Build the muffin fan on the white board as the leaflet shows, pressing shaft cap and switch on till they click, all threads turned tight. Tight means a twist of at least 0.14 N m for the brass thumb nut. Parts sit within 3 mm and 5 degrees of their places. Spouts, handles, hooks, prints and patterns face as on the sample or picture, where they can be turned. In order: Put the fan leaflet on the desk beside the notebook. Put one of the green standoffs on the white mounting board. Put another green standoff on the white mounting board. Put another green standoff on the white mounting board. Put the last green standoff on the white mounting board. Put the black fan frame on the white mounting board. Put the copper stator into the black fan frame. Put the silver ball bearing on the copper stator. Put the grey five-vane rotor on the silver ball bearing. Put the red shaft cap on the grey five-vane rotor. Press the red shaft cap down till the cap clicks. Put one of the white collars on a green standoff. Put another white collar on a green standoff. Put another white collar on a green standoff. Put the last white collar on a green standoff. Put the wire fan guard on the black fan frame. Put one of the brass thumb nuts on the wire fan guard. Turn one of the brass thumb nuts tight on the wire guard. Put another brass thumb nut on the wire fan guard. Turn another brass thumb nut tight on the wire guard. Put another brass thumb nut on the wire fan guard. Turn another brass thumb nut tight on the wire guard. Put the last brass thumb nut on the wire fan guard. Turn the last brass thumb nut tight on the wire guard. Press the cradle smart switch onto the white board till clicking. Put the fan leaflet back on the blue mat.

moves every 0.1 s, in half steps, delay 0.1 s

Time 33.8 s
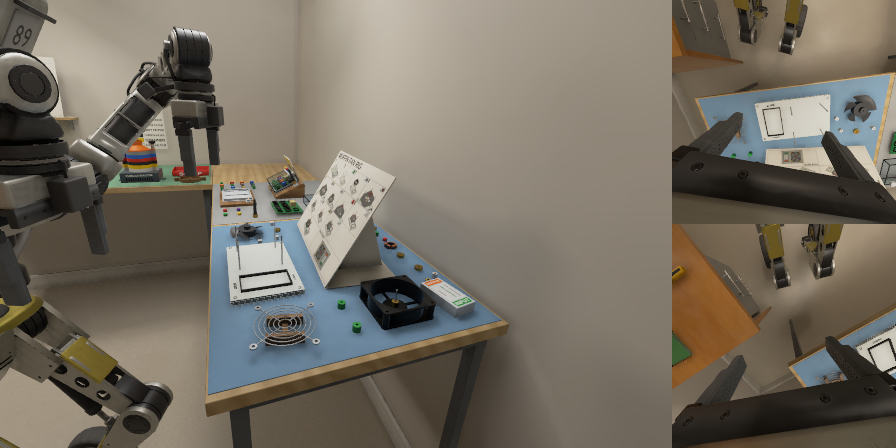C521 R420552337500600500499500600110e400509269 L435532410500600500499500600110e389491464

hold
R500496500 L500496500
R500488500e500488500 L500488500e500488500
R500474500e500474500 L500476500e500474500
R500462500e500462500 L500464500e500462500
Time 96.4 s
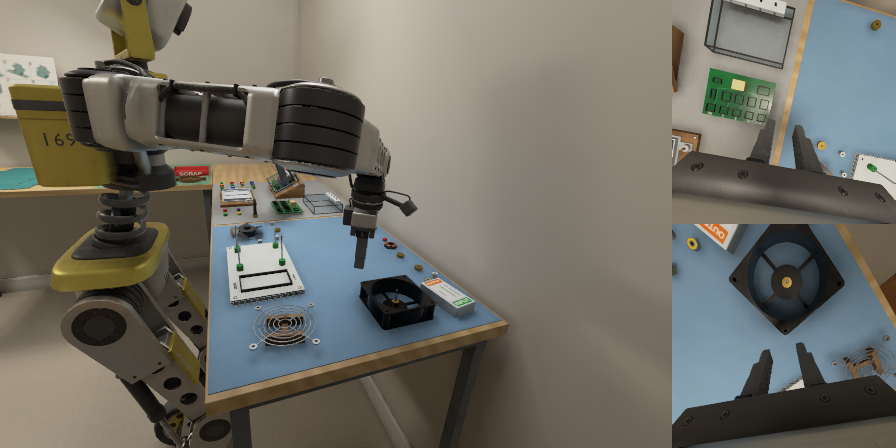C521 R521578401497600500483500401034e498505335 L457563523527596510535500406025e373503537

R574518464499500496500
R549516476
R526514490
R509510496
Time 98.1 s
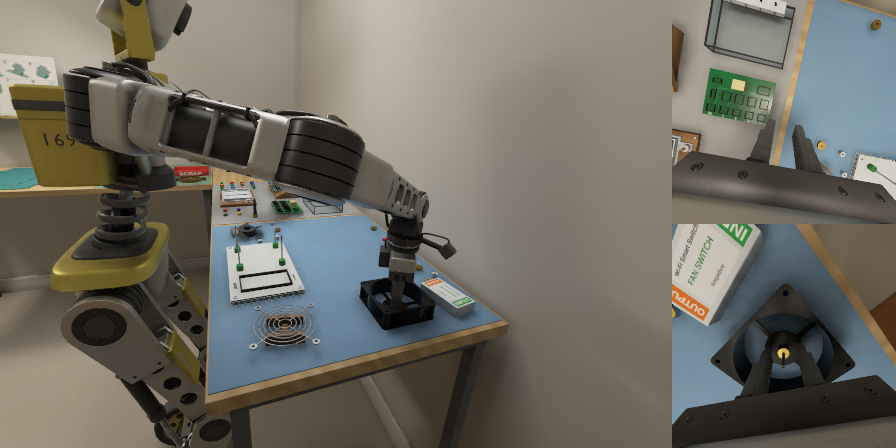C521 R539596393500600501483501401034e499514339 L457563523527596510535500406025e373503537

hold
hold
R500500500500500500466
hold
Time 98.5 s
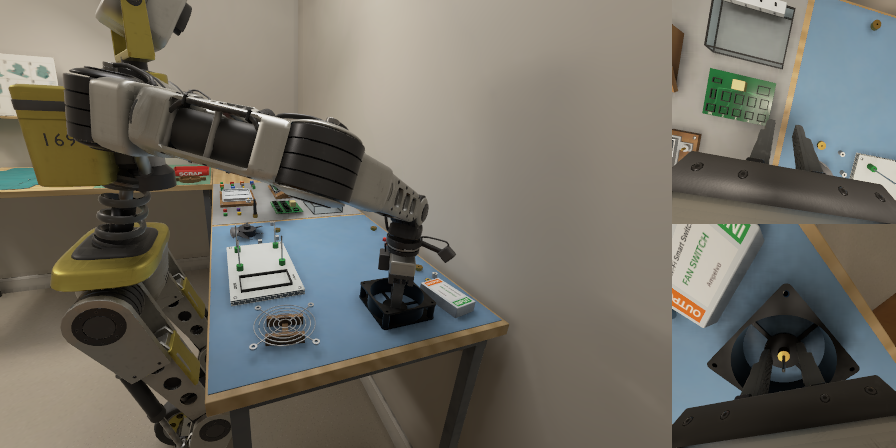C521 R539597393500600501483501401034e499514339 L457563523527596510535500406025e373503537

hold
hold
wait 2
R493484503
R484468509
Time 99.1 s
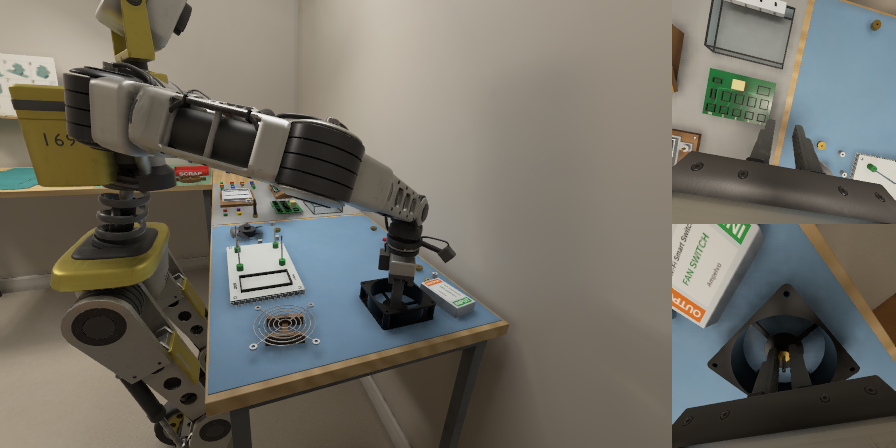C521 R539597393500600501483501401015e499514339 L457563523527596510535500406025e373503537

R461452522
R437444532
R421446540
R416452542
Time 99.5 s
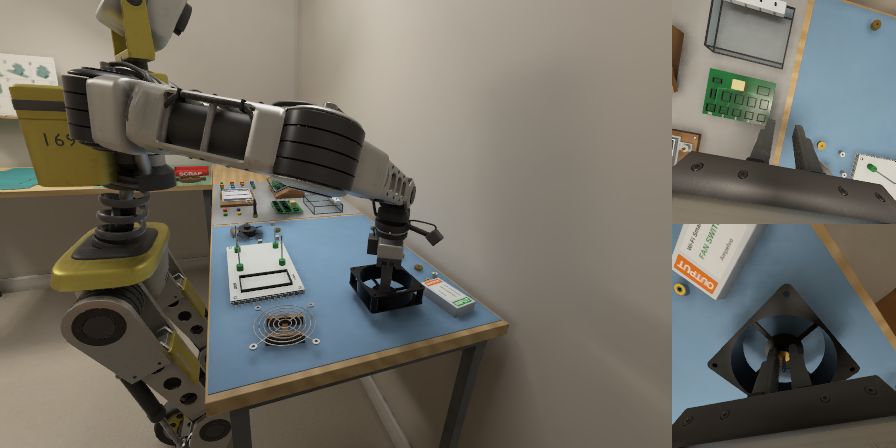C521 R531588397500600501483501401015e499510336 L457563523527596510535500406025e373503537

R412458544
R410460544
R410462544
R411464546
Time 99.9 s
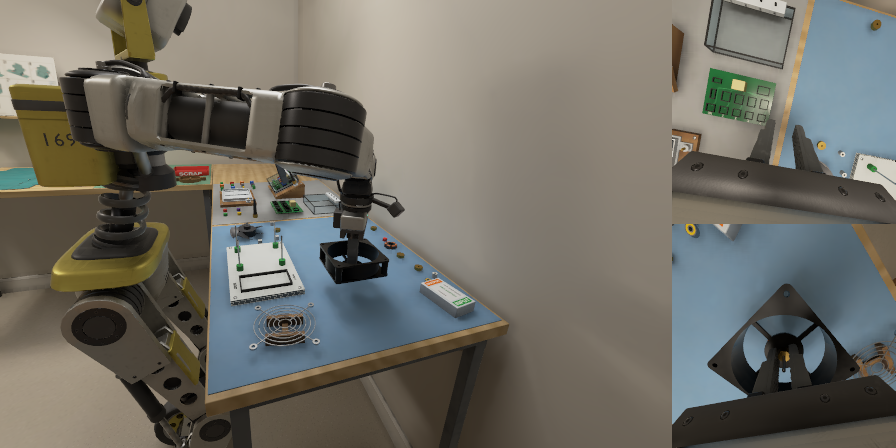C521 R512579406501600501483501401015e499506337 L457563523527596510535500406025e373503537

R411466546e513482542
R408468545e510478552
R408472545
R408474545
